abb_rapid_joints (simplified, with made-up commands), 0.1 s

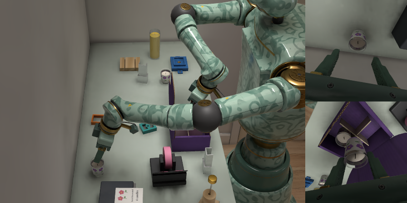R joints 105 -8 -100 105 -134 115 -69, 348 63 158, 27 -19 -94, 59 81 0, 48. L joints 98 25 -107 55 110 -68 44, 695 226 118, 34 -4 -94, 12 99 0, 70. Torso joints 323. Base. Camera 571 1191 1170, -5 -76 -65, -100 6 0
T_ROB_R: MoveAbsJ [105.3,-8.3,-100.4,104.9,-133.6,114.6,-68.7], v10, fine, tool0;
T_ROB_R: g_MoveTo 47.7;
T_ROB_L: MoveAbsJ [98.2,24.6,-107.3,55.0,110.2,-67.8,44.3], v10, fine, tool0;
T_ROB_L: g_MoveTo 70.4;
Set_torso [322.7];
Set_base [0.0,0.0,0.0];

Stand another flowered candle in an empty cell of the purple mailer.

T_ROB_R: MoveAbsJ [105.2,-8.1,-100.4,105.1,-133.6,114.5,-68.6], v10, fine, tool0;
T_ROB_R: g_MoveTo 41.6;
T_ROB_L: MoveAbsJ [98.1,24.5,-107.3,54.8,110.2,-67.8,44.2], v10, fine, tool0;
